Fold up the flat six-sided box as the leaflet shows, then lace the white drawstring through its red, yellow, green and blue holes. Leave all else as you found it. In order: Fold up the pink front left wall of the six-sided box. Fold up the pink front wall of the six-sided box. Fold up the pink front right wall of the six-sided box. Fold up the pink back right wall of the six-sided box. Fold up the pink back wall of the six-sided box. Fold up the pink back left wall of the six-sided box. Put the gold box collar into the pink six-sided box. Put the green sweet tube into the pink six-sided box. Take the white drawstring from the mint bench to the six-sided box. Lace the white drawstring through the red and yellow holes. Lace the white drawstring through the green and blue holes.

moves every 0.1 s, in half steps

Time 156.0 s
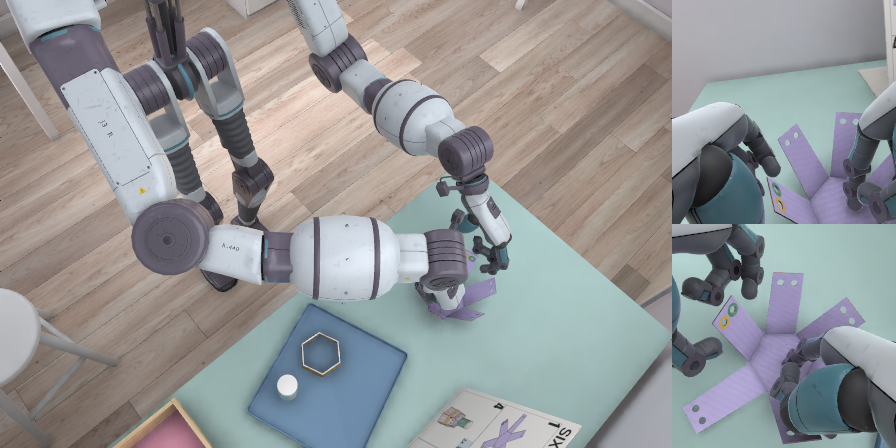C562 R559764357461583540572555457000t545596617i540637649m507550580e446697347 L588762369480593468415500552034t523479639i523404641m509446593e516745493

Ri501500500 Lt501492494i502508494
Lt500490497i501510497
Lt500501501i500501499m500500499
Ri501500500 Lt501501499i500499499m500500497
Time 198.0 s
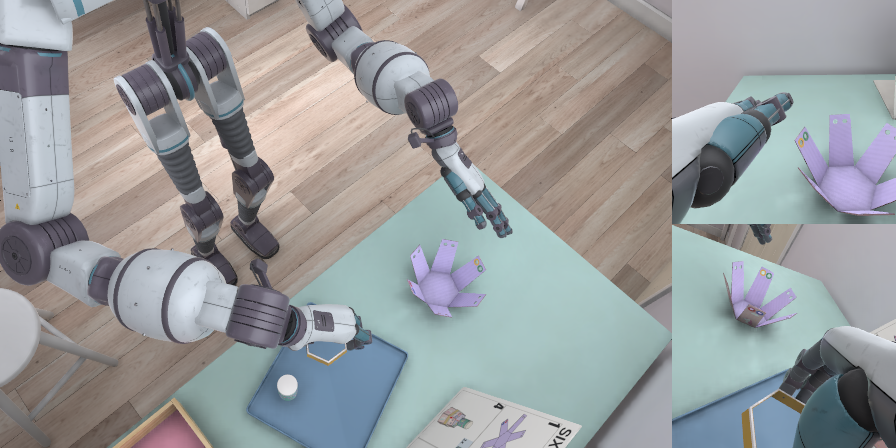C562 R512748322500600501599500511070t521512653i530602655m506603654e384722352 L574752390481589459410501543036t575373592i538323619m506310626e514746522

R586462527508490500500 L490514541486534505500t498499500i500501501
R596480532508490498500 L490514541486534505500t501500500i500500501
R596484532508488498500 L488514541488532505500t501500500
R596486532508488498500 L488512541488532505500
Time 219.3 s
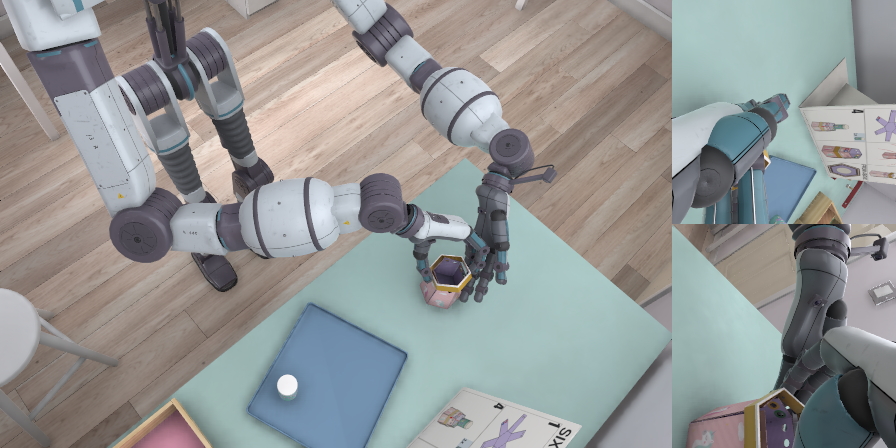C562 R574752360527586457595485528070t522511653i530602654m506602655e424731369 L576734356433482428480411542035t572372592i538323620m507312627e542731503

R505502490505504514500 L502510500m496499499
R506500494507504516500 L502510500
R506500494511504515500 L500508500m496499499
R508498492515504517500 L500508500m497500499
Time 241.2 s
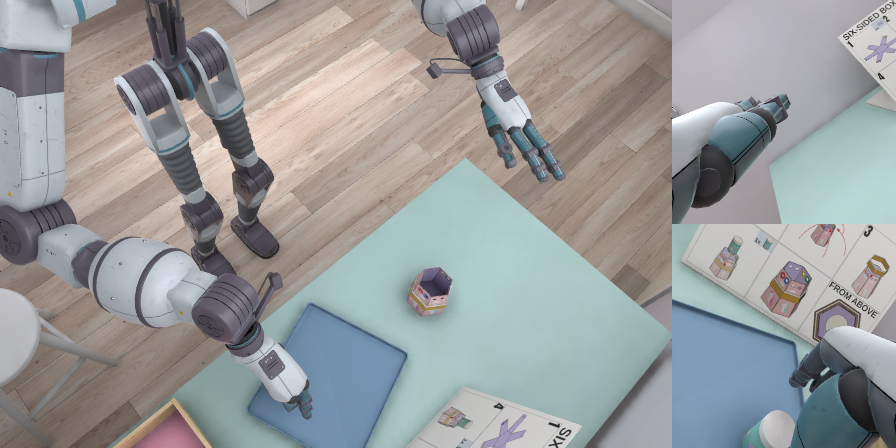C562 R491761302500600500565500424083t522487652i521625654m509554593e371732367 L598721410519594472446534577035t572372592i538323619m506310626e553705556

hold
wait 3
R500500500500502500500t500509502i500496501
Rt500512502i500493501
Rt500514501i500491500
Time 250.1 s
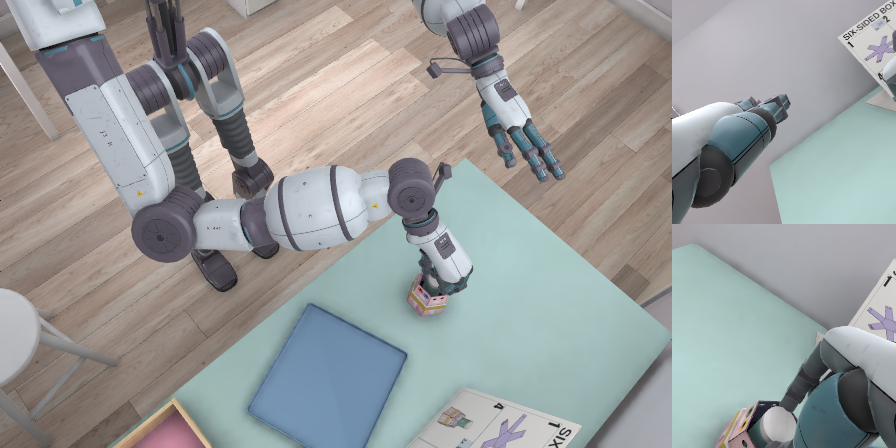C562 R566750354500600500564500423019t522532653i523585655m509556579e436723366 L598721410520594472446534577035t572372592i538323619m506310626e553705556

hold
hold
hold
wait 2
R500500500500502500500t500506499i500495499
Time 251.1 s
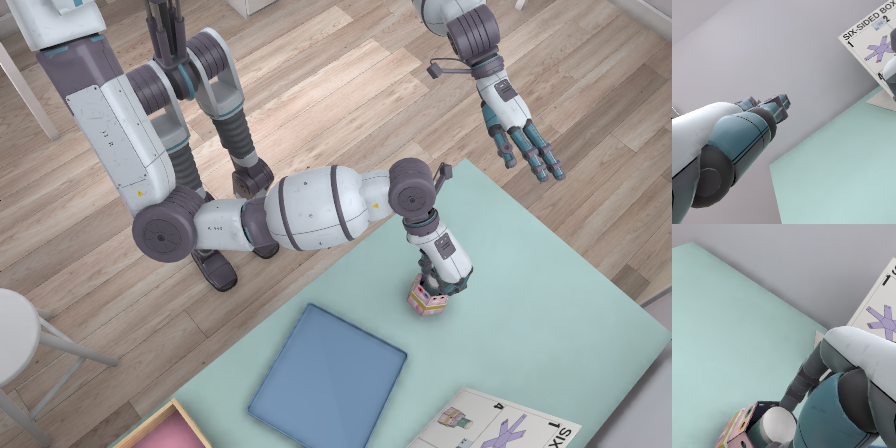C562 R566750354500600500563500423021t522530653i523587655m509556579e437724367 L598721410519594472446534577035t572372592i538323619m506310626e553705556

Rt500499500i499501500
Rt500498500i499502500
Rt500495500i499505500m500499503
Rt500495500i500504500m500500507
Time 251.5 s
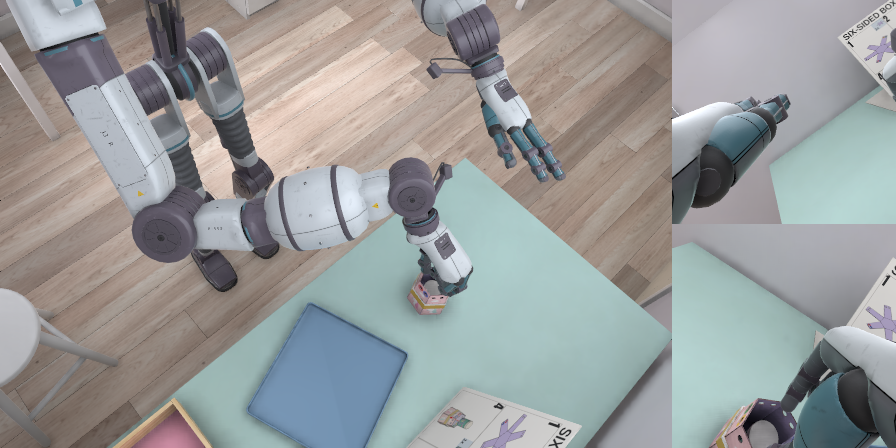C562 R566750354500600500563500423024t521528653i522589655m509556579e437723367 L598721410519594472446534577035t572372592i538323619m506310626e553705556

Rm500500507
R498490502m500500507
R494466506m500499506
R492444508498500500500m500499506
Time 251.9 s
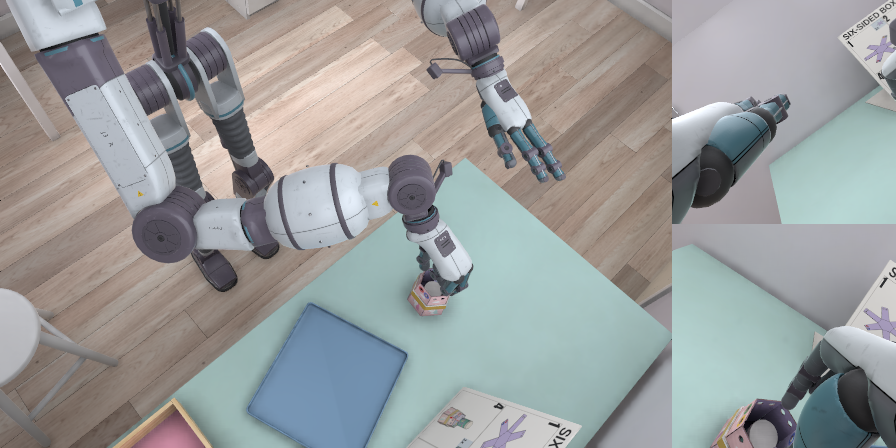C562 R566747354500600500563500423028t521525653i522591655m509555588e437723366 L598721410519594472446534577035t572372592i538323619m506310626e553705556

R491436511
R491440511
R492446508m500500501
R494458506e511484489
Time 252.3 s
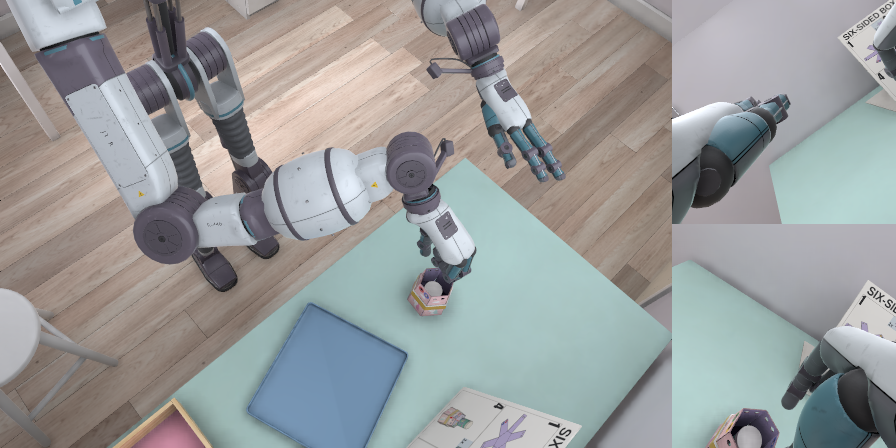C562 R564734356500600499563499423028t521525653i522592655m509554592e439721365 L598721410519594472446534577035t572372592i538323619m506310626e553705556

R498478502
hold
hold
hold
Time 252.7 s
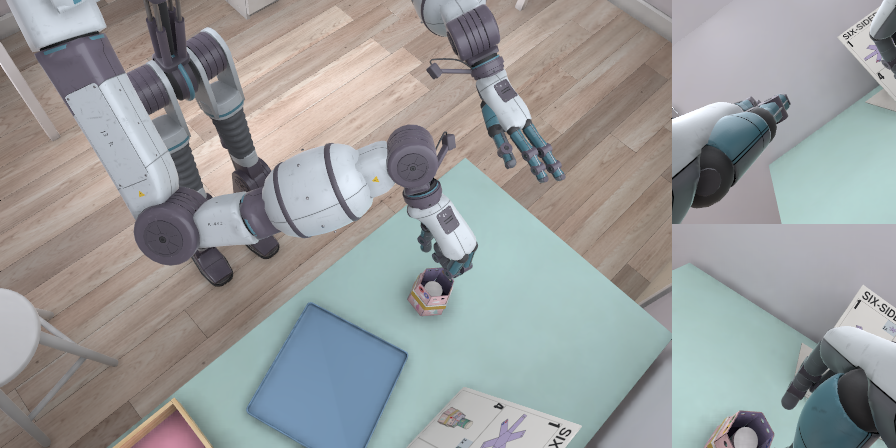C562 R563731356500600499563500423028t521525653i522592655m509554593e439719363 L598721410519594472446534577035t572372592i538323619m506310626e553705556

B498500500
B492499500
B482499500
B472498500
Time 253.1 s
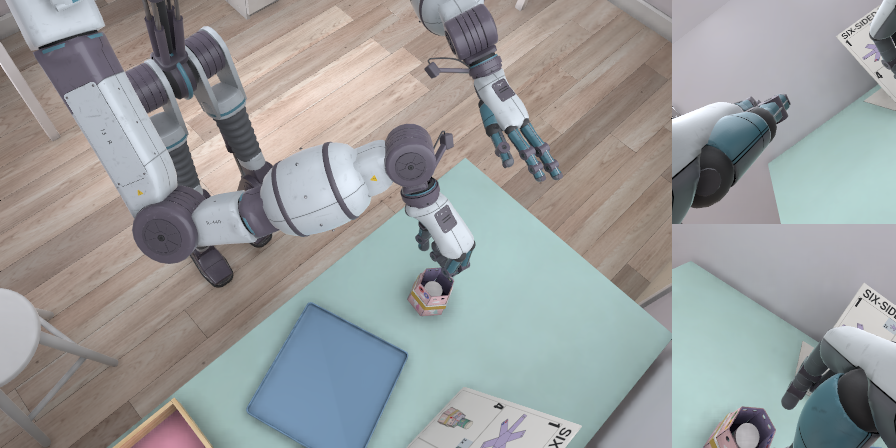C562 R562732358500600500563500423028t521525653i522592655m509554593e437719366 L596722411519594472446534577035t572372592i538323619m506310626e551705559

B462498500
B454497500
B447497500
B441496500
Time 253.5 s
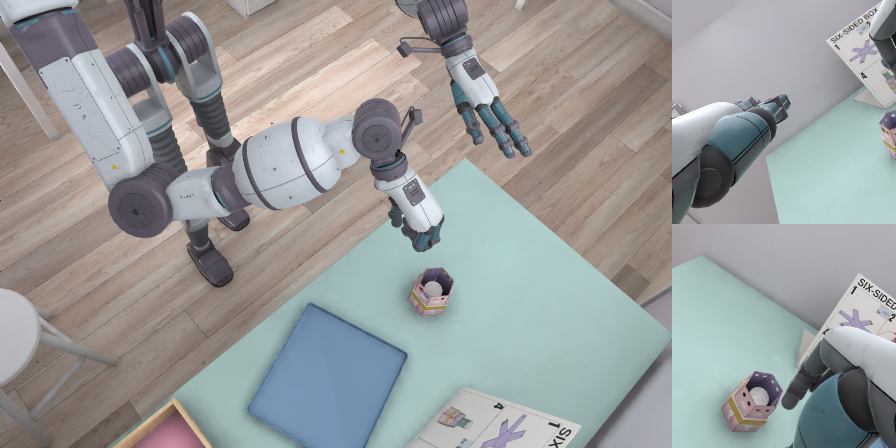C562 R550731370500600500563500423028t521525653i522592655m509554593e423719379 L584721423519594472446534577035t572372592i538323619m506310626e537705572

B436496500
B433495500
B431495500
B431496500
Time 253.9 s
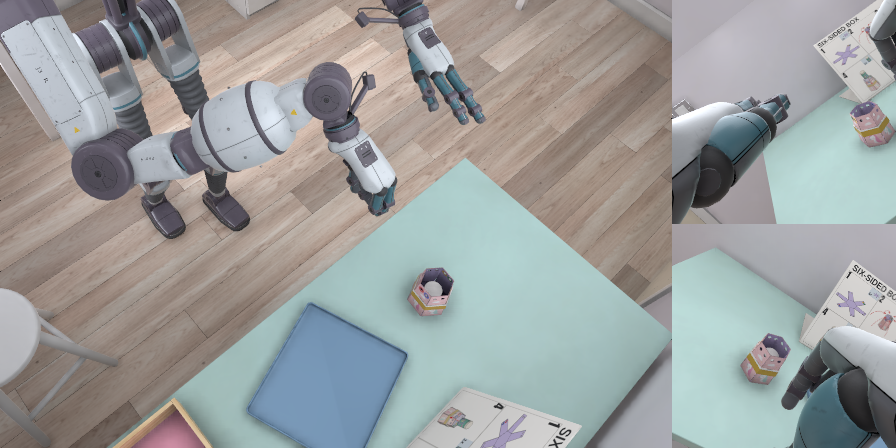C562 R529731389500600499563500423028t521525653i522592655m509554593e403719399 L564721442519594472446534577035t572372592i538323619m506310626e516705591

B432496500
B435496500
B439496500
B445496500
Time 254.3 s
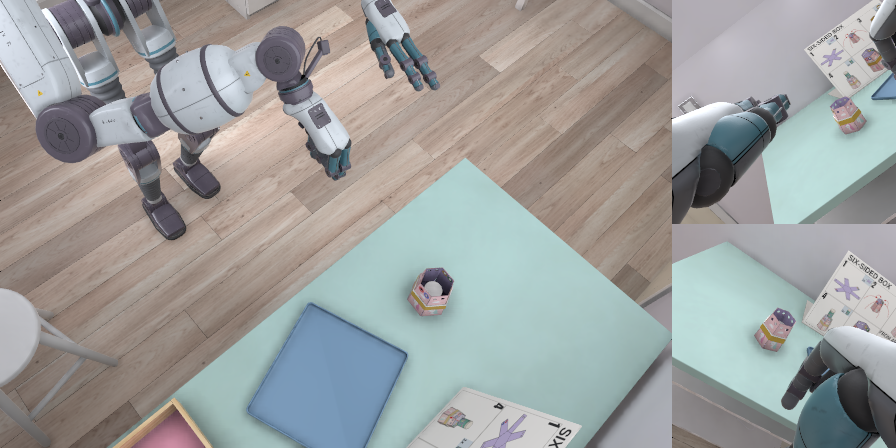C562 R506731411500600499563499423028t521525653i522592655m509554593e382719418 L541721465520594471447535577035t572372592i538323619m506310626e496705611

B452497500
B459497500
B468498500
B478499501
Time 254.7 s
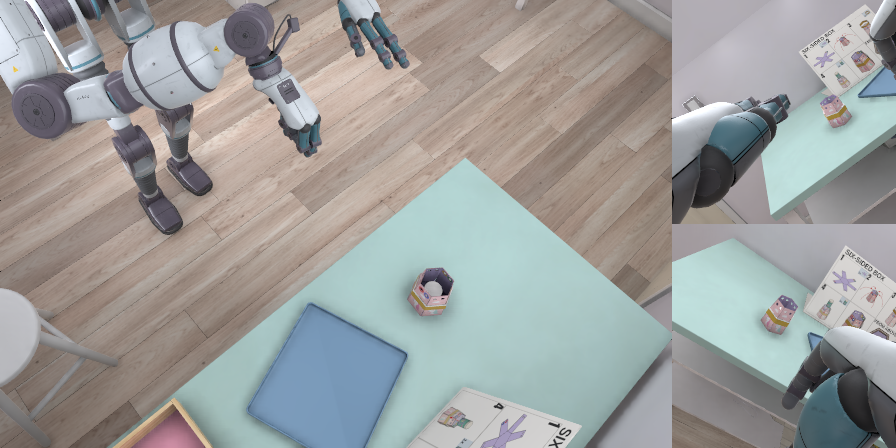C562 R493730424500600499563499423028t521525653i522592655m509554593e369719431 L527721478520594471447535577035t572372592i538323619m506310626e483705624

B488499501
hold
hold
hold
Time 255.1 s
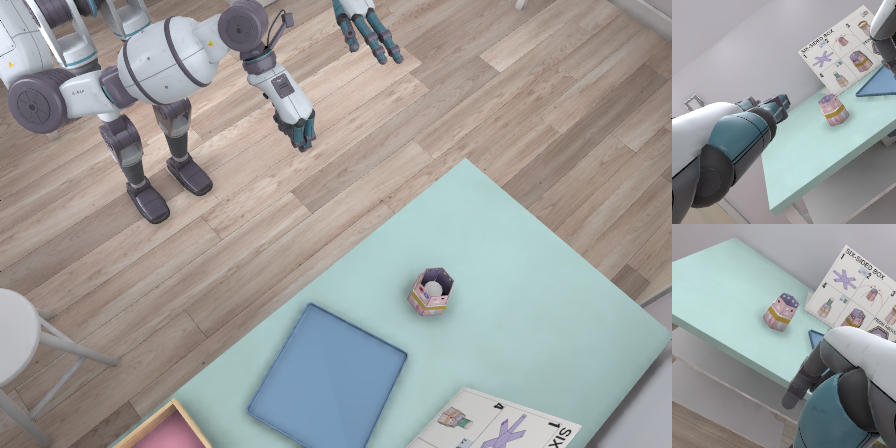C562 R491731426500600499563499423028t521525653i522592655m509554593e367719433 L525721479520594472446535577035t572372592i538323619m506310626e481705626

hold
hold
R498498502 B500500500
Rt500497501i499504501
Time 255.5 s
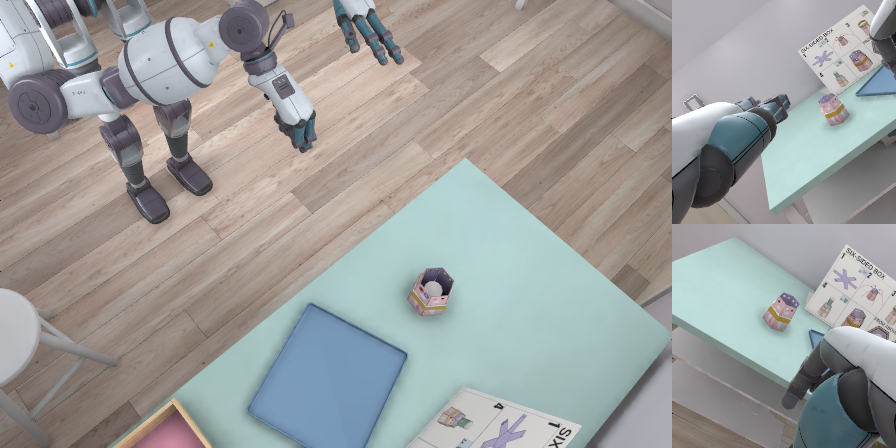C562 R491731426500600499563499423028t521525653i522592655m509554593e367719433 L525721480520594472446534577035t572372592i538323619m506310626e481705626

Rt500486502i499516502
Rt500475501i499527500
Rt501472499i501528498
Rt501476497i501522496
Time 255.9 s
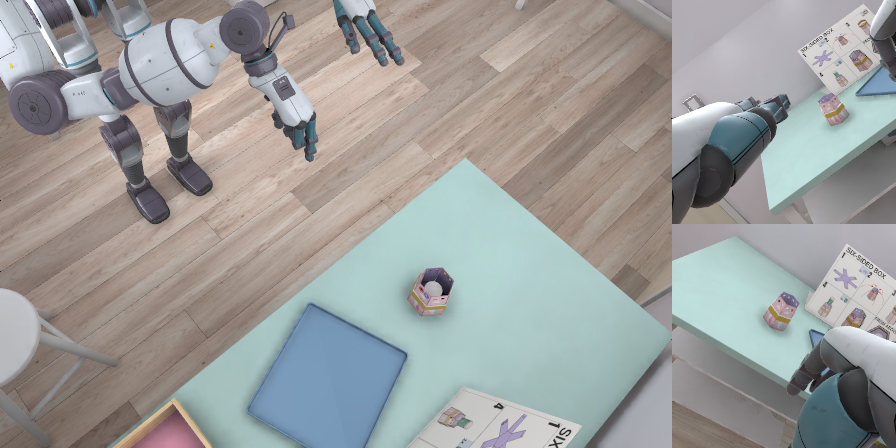C562 R491731426500600499563500423064t521502655i521618656m509554593e367719433 L526721479519594472446534577035t572372592i538323619m506310626e481705626

Rt500484497
hold
hold
hold
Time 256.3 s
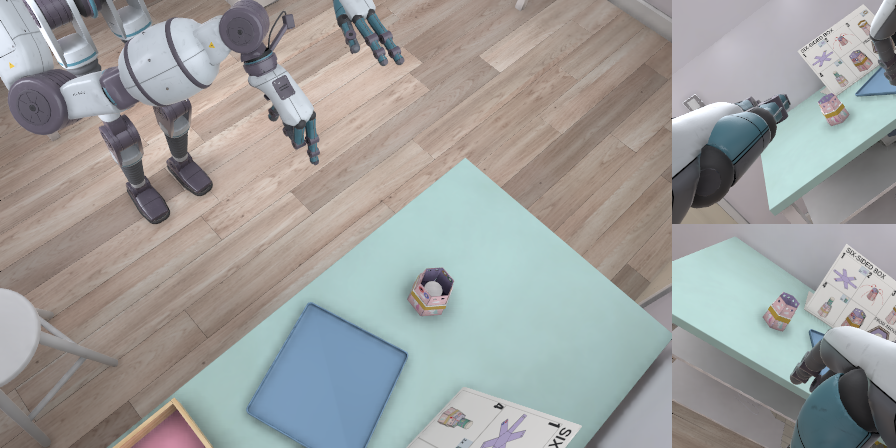C562 R491731426500600499563500423085t521486652i522629653m509554593e367719433 L526721479519594472446534577035t572372592i538323619m506310626e481705626

Lt511507503i497505506m500505505
Lt527535522i492513515m499548528
Lt520571545i487532527m500608516
Lt481601556i488535525m502620471
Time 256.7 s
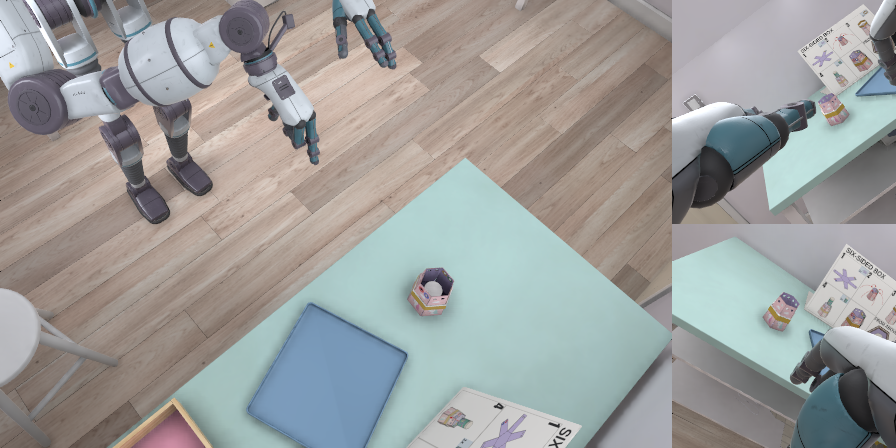C562 R491731426500600499563500423085t521486652i522629653m509554593e367719433 L526721479520594472446534577033t597404613i530337634m505364654e481705626

Lt425610539i492533518m503581444
Lt431573518i496518508m502529455
Lt461538500
Lt492514496i500503501m501502492
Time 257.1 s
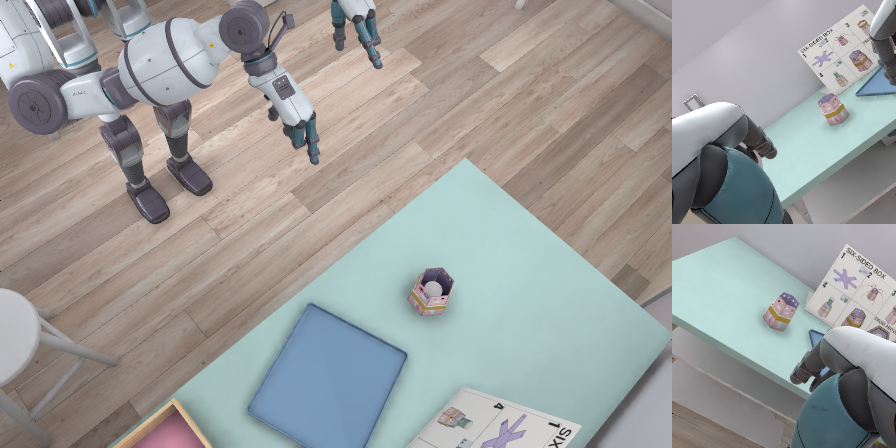C562 R491731426500600499563500423085t521486652i522629653m509554593e367719433 L526721479520594472446534577081t528509654i521369652m508445598e481705626

Lt493505498
R500506500 L500506500t493501499
R498516502e503522510 L500516500t495500500e498512500
R498528502502500502500e505540514 L498526502502500502500m500500499e500520500
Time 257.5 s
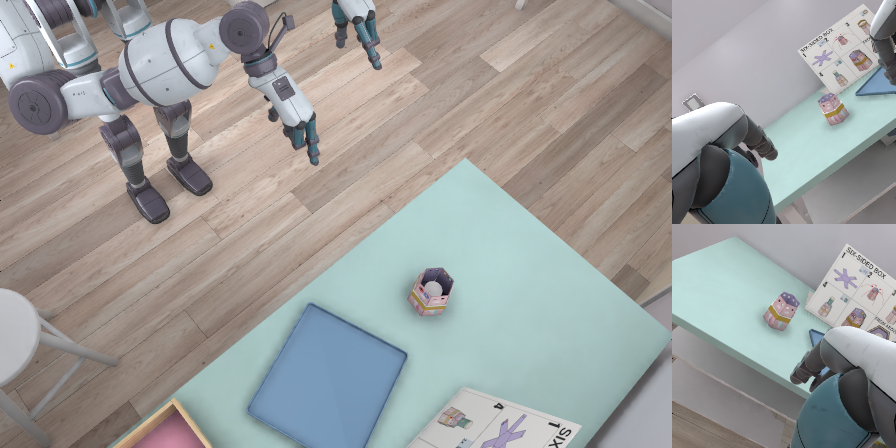C562 R491732426500600499563499423085t521486652i522630653m509554593e367721433 L526722479520594472446534577085t522514652i522370653m509446594e480706626

R498536502e509552513 L498534502e502528500
R502530500e511552509 L502530500e504530500
R500538502e511560509 L500536500500500500500e504538500
R498544502500500502500e513568509 L498540500e504544500
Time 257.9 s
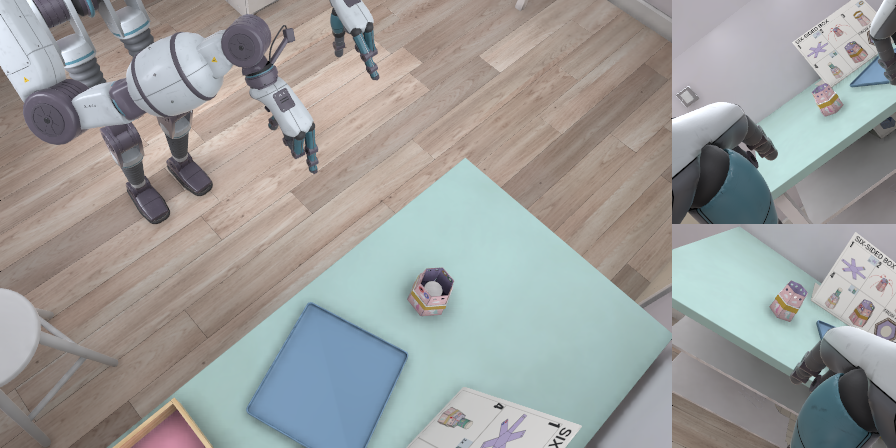C562 R491741426499600501563501423086t521486652i522630653m509554593e368733436 L525731480518595473446533578086t522514652i522370653m509446593e481713626

R500544500e513570509 L498546500e504548500
R502548500e511570511 L500550500e502550500
R500548500e509568512 L502548500e502550500
R500544500e509564510 L502542498e502548498
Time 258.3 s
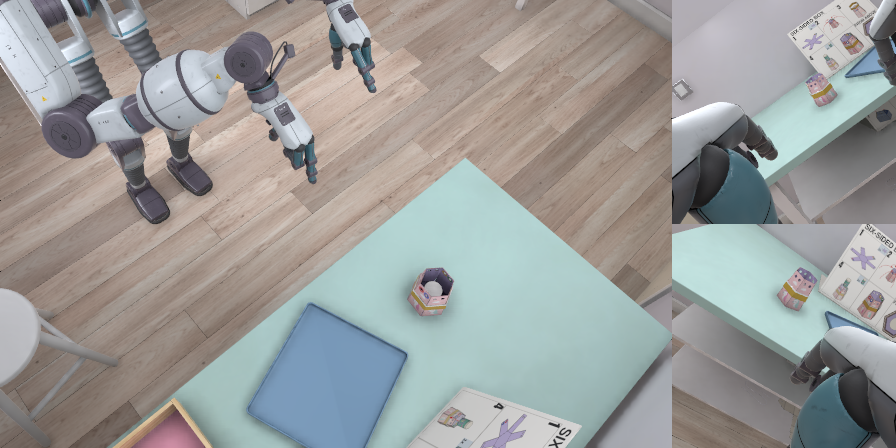C562 R490752427498600501563502423086t521486652i522630653m509554593e371748439 L525742480518595473446533578086t522514652i522370653m509446593e481724626

R502538500e510558507 L500538498e504546500
R502538500e510556505 L500538500e504544500
R500538500e508556506 L500540500e502544500
R500536500e508554506 L500538500e504544500
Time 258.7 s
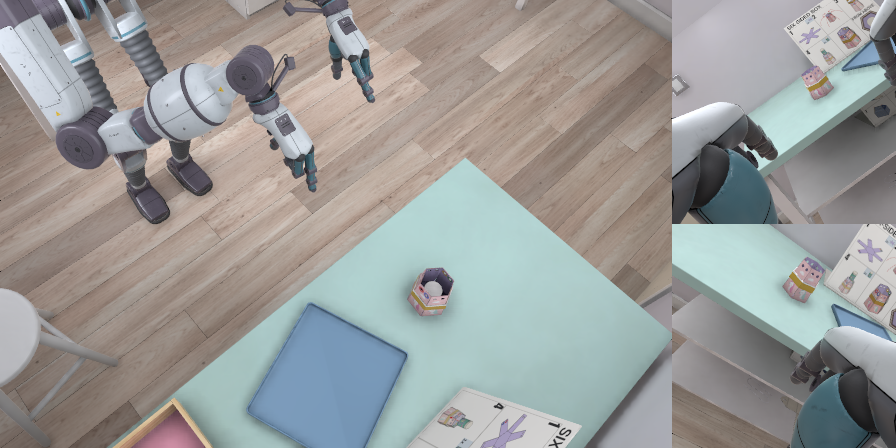C562 R491761426498600501563502423086t521486652i522630653m509554593e373761440 L525751480518594473446533577086t522514652i522370653m509446593e482733626

R500536498e508554506 L500538500e502544500
R500540498e506552508 L500538500e502544500
R500540500500500498500e504550508 L502538500e502542500
R502536500e506548508 L502536500e502542500
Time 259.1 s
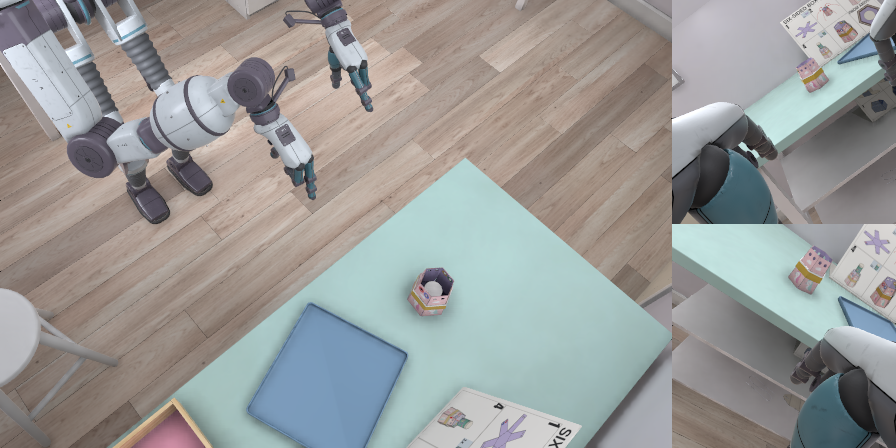C562 R491769426499600501563501423086t521486652i522630653m509554593e374772442 L525759480518594473446533577086t522514652i522370653m509446593e482743626

R502538500498500500500e506548508 L500540500e500544500
R500540500e506548508 L498540498e500544500
R500544500e503548510 L500542498e498544500
R500538500e504546508 L502538500e498540500
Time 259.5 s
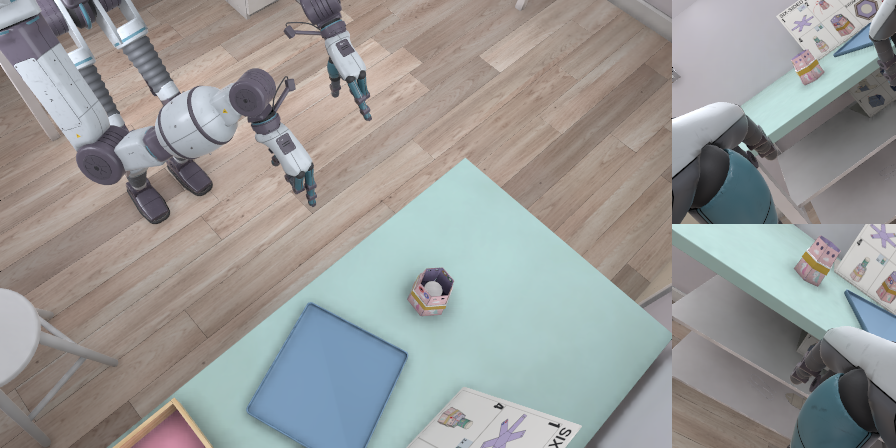C562 R491777426499600500563501423086t521486652i522630653m509554593e376782443 L525767480519594473446533577086t522514652i522370653m509446593e483752626

R500536500e504544506 L500536500e500538502
R500540500e502546508 L500540500e498540502
R502542500e503546510 L500542500e496542502
R502540500e503544510 L502540500e496540500
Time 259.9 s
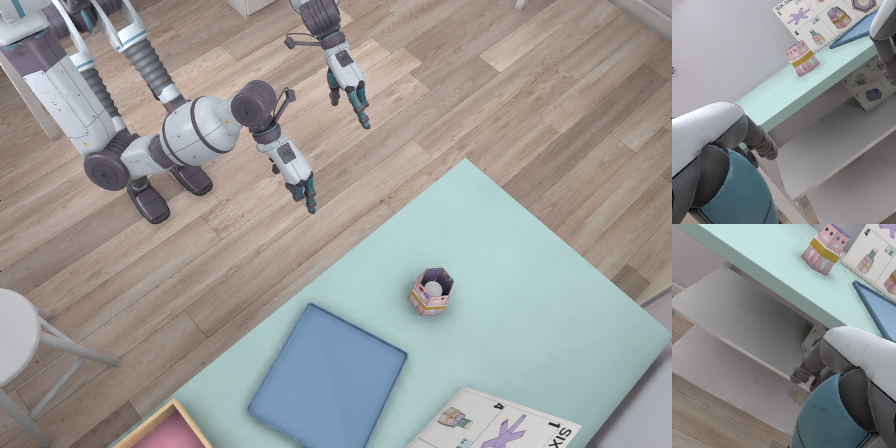C562 R491786426499600500563501423086t521486652i522630653m509554593e376792445 L525776480518594473446533577086t522514652i522370653m509446593e482760626

R500534500e502542506 L500536500e500536500
R500536500e502542506 L500536498498500498500e500538502
R500540500e502546508 L500540498e498540500
R500542500e503546510 L500542500500500500500e498542500
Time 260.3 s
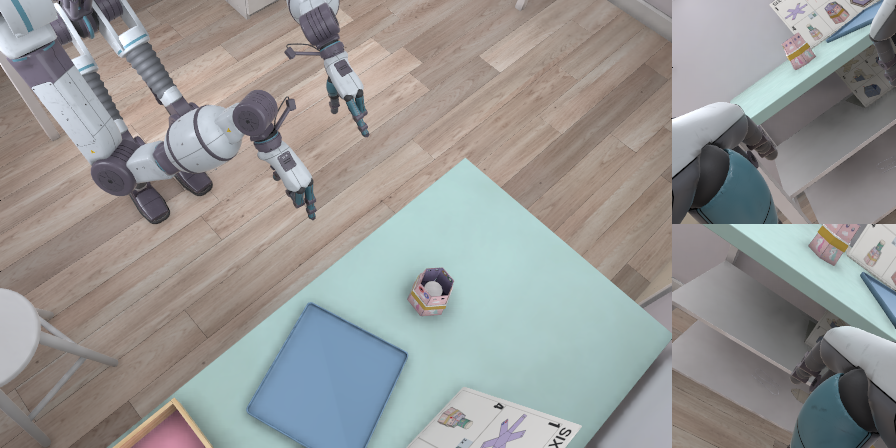C562 R491794426499600500563501423086t521486652i522630653m509554593e377801447 L525784479519594472446534577086t522514652i522370653m509446593e482768626

R500544500e501546510 L500544500e498542500
R500542500e500546508 L500542500e498540500
R500540500e502546508 L500538500e500540500
R502538500e504546508 L500538500e500540500
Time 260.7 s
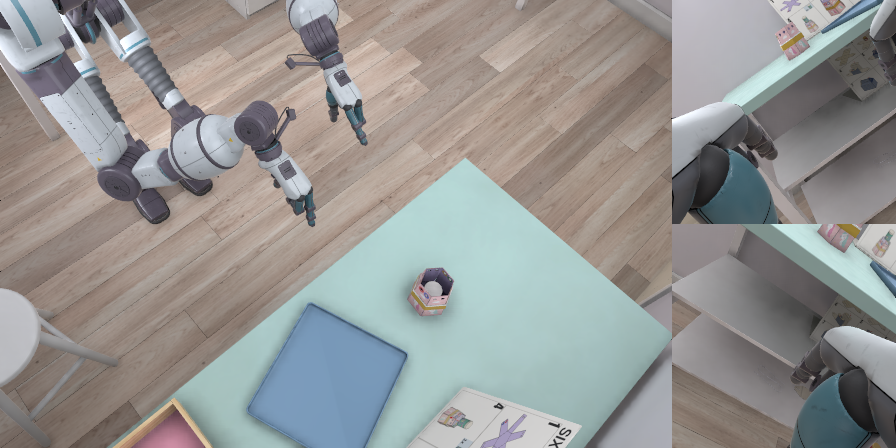C562 R491802426499600500563501423086t521486652i522630653m509554593e378811449 L525793479519594472446534577086t522514652i522370653m509446593e482777626

R502542500e505548510 L500542500e500542500
R500546500e503550510 L500546500e498544500
R500544500e503550510 L500544500e500544500
R500542500e505550510 L500544500e500542500
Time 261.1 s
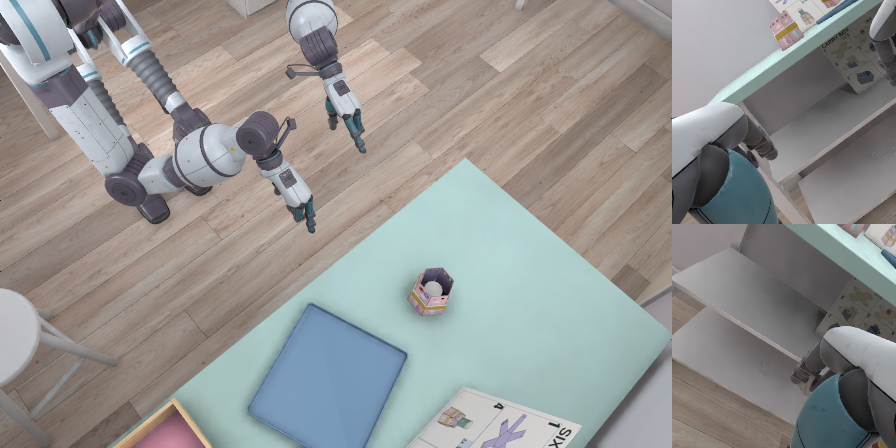C562 R491812426499600500563501423086t521486652i522630653m509554593e379821451 L525802479519594472446534577086t522514652i522370653m509446593e482786626

R500542500e505550510 L502542500e500542500
R500540500e505550510 L502540500e500542500
R502540500e507550510 L500540498e500542500
R502540500e507550512 L500542498e500544500
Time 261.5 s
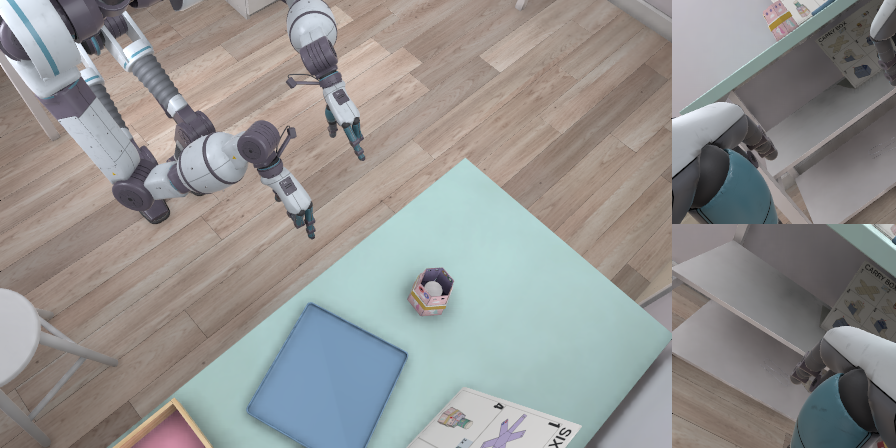C562 R491820426499600500563501423086t521486652i522630653m509554593e380831453 L526811479519594472446534577086t522514652i522370653m509446593e482795625

R500540498e507550512 L500540500e500542500
R500536498498500498500e509550513 L500536500e502540500
R500532500e513550513 L500532500e504540500
R500526502500500500500e519546511 L500526500e506538500
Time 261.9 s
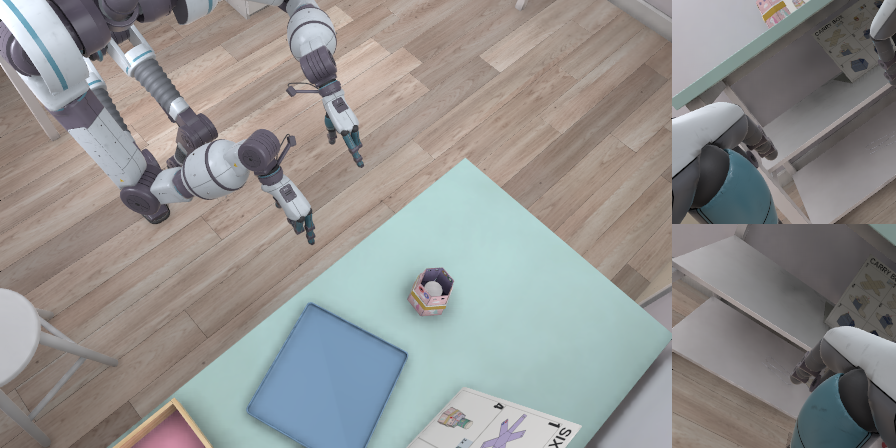C562 R491828426500600499563500423086t521486652i522630653m509554593e382842456 L525819479519594472446534577086t522514652i522370653m509446593e482804625

R500518500e517534511 L500518500e504528500
R500512500e511520513 L500512500e500518500
Re505510516 L500506500498500498500e498510500
L500502500e496504500
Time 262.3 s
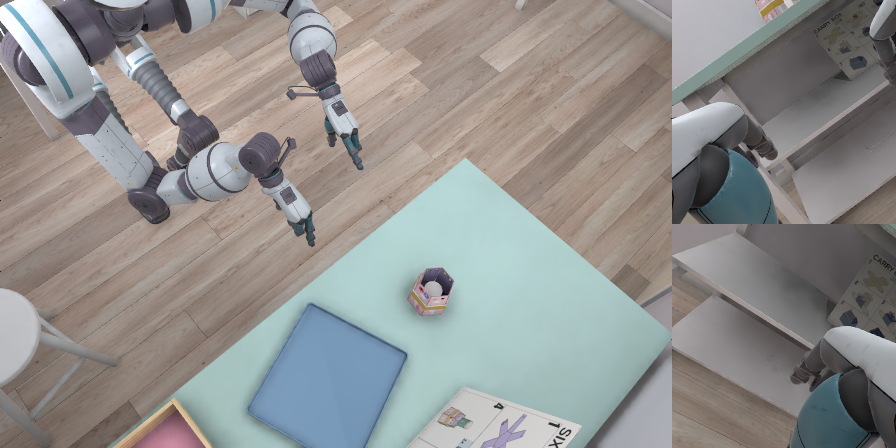C562 R491831426500600500563500423086t521486652i522630653m509554593e385847458 L526821479520594472446534577086t522514652i522370653m509446593e483809625

L500500500500500500500e498502500
hold
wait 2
L500502500
hold
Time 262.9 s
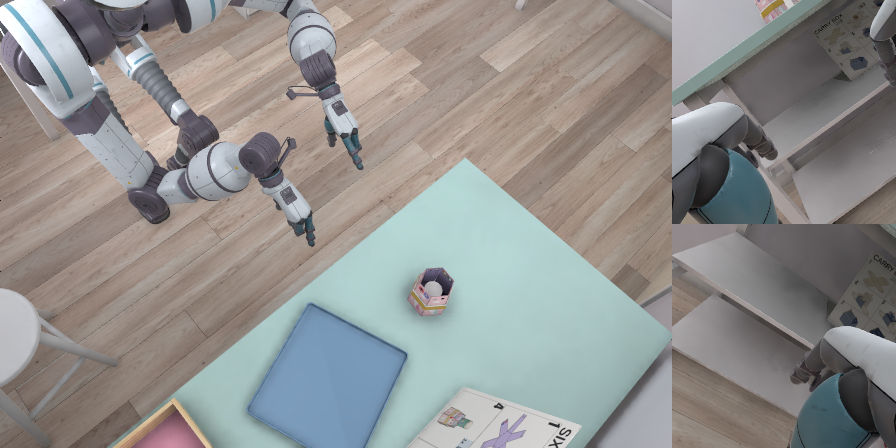C562 R491831426500600500563500423086t521486652i522630653m509554593e385847459 L526821479520594472446534577086t522514652i522370653m509446593e483809625

hold
R500502500 L500504500
R500512500e492508466 L500512500e500512498
R500526500e486518437 L500526500e500528498
R500542498e488532433 L500540498e500542498
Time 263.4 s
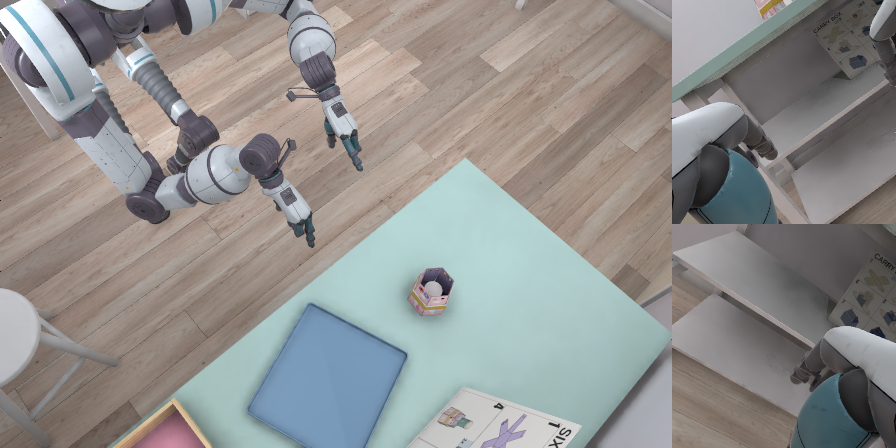C562 R491832426500600499563500423086t521486652i522630653m509554593e383849452 L525823479520594472446534577086t522514652i522370653m509446593e482812625

R500550498e496544460 L502550498e498550498
R500558500e497554488 L502558500e494554498
R502552500e502554498 L500554500e494552498
R500546500e506550498 L500546500e498548498
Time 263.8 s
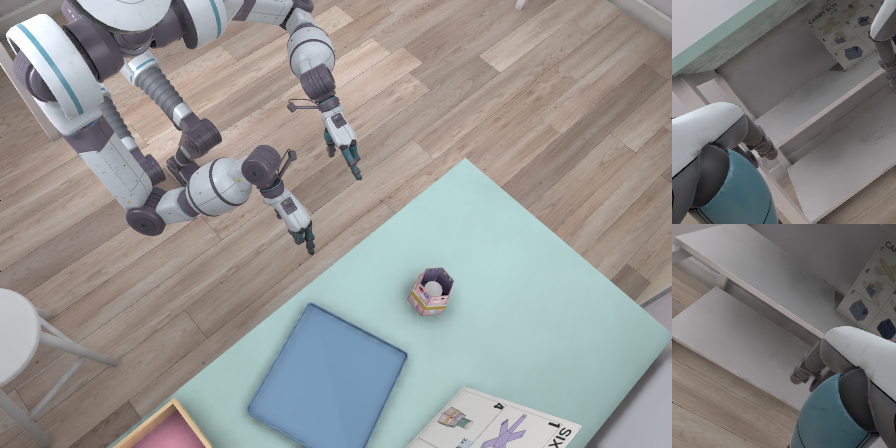C562 R491845426500600500563500423086t521486652i522630653m509554593e382860447 L526835479520594472446534577086t522514652i522370653m509446593e481823625

R500540500e508548496 L500540500e502544498
R500540500e508548496 L500540500e502542498
R500540500e506546498 L500542500e500544498
R500540500e506544498 L500540500e498542498
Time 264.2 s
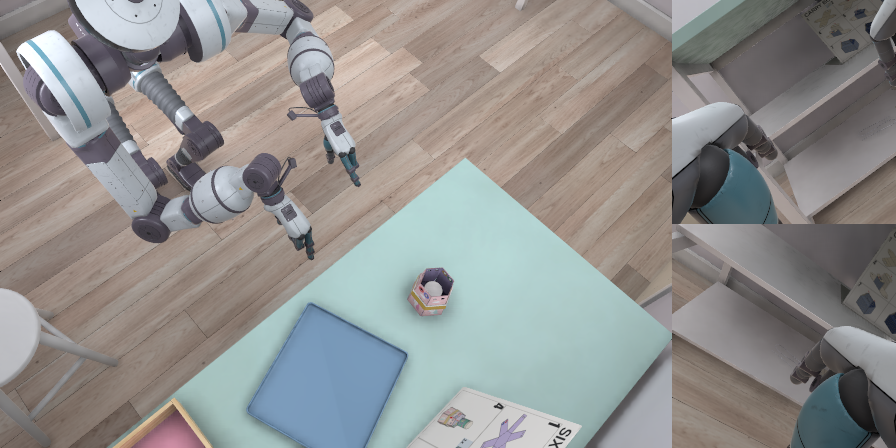C562 R491854426500600500563500423086t521486652i522630653m509554593e384870446 L526844479520594472446534577086t522514652i522370653m509446593e481832624

R500538500e504542496 L500538500e498542498
R500536500e504540496 L500536500e498540498
R500538500e502540498 L500538500e496540498
R500538500e500538498 L500538500e494538498
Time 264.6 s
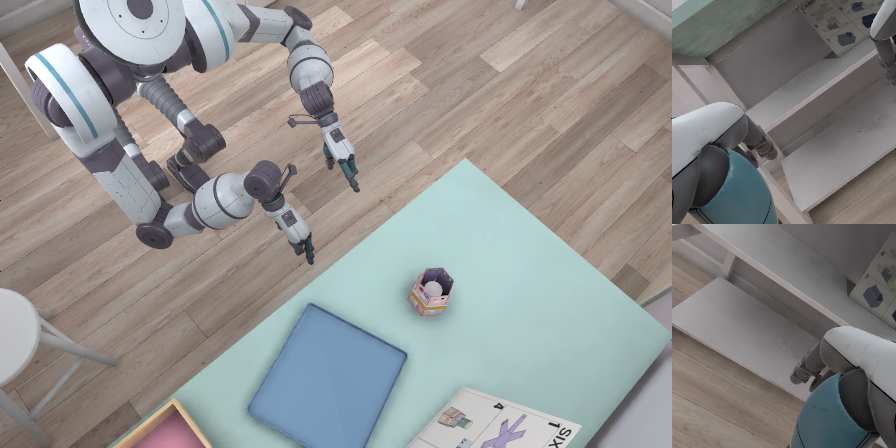C562 R491862426500600500563500423086t521486652i522630653m509554593e384879446 L526853479520594472446534577086t522514652i522370653m509446593e481841624

R500532500e500534498 L500532500e496534498
R500520500e502524498 L498520500e496524498
R500510500 L498510502e496512500
Le496504500
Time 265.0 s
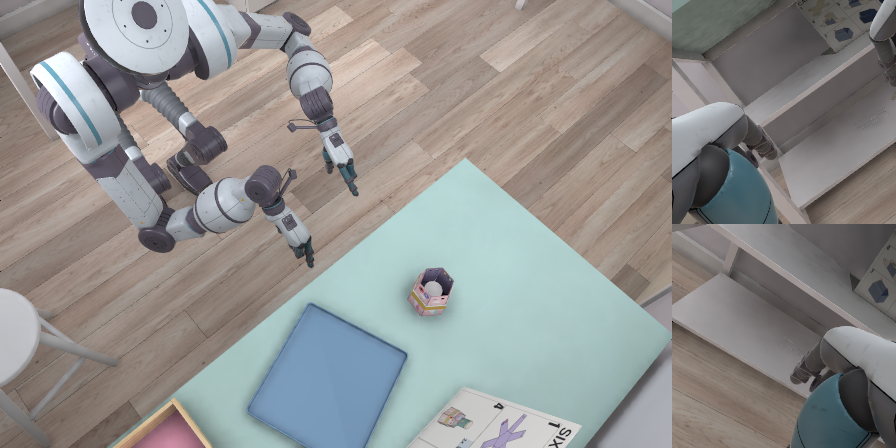C562 R491867426500600500563500423086t521486652i522630653m509554593e385884445 L526857479520594472446534577086t522514652i522370653m509446593e480846624

hold
hold
hold
hold
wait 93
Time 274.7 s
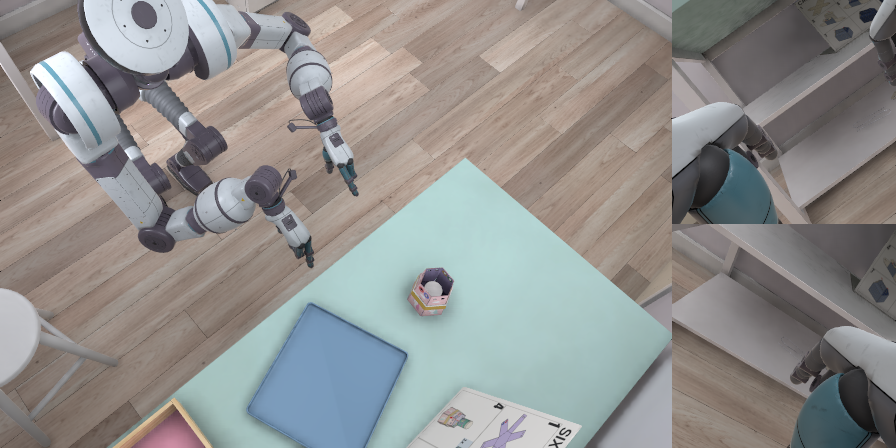C562 R491867426500600500563500423086t521486652i522630653m509554593e384884445 L526857479520594472446534577086t522514652i522370653m509446593e479846624

R497526484496504498500t500504501i500497501 L490528505
R496554464494508496500t500506502i500498501 L479560509
R493576450494510496500t500510503i500495502m500500498 L469584512
R493582444492510494500t500505500i500499500m500500501e440514494 L465592514
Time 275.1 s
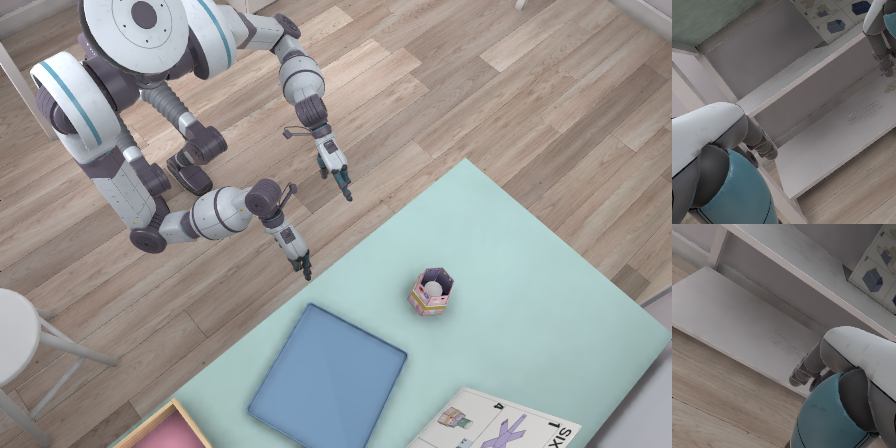C562 R491877419501600496560496420078t522492653i522626654m509554592e378886445 L522868481520594472446534577086t522514652i522370652m509446593e470850626

R490588440492510494500t500506500i499497501m500500501e434506466 L465598516
R492588440490512495500t500507499i499495500e431492426 L463598516
R492588438490512495500t500508500i500491501e434482408 L463596518
R490588438492512492500i500489500e444486437 L463596520
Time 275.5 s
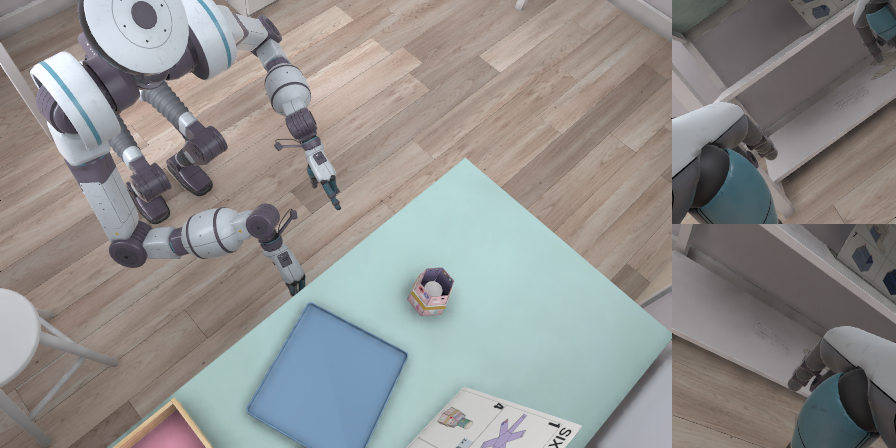C562 R489898404504599488551488415063t522502654i522618655m509554593e364885433 L513891485520594472446534577086t522514652i522370652m509446593e453856629

R490588440494512492500t500502498i500490500e457498479 L464592528
R493588442492510494500t500505500i500490500e468504498 L462588538t500498500i500506502
R492588440492510494500t500508500i500490496e474504504 L461582550502494502500t500495501
R492590440492512492500t500509498i501489490e478504505 L462574560504486504500t500494501i500507501
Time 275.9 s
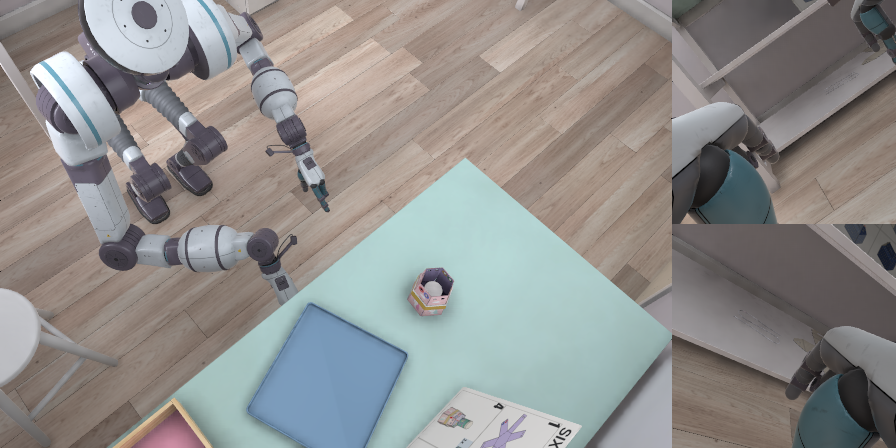C562 R487916392506598483544482412050t522508653i522603653m509554593e358885430 L505910494520594473444533576079t522510652i522376654m509446593e436856632

R492588440490512493500t500510492i502490486e486502505 L462562570504480506500t499493501i499507501
R492588440490512495500t501510486i502491485e492502504 L464554576506476508500t500491500i500509500
R492588440490512495500t502510482i502491490e498502504 L465546584506474508500t500490500i500510500
R493586442490512495500t502508487i502491495e504502506 L467538588506474506500t500489500i500511500
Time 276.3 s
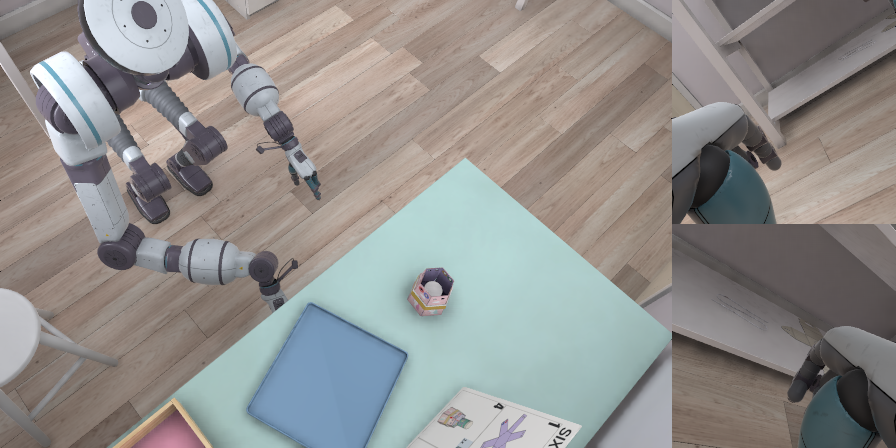C562 R486935378508597476535475410030t524522637i525590636m509554593e356885431 L498921511518596480430527566062t522499653i522388655m509446593e411854634

R493572450492510494500t501508494i502490499e508502506 L467534590506476506500t500489500i500510500
R494556460494506496500t500509498i501490500e508500504 L467534590508476506500t500490499i500510494
R497532478496504496500t500509500i501495500e506500502 L467536590508476506500t500490494i501510488
Ri500495500 L469534588506476506500t501489487i502510484
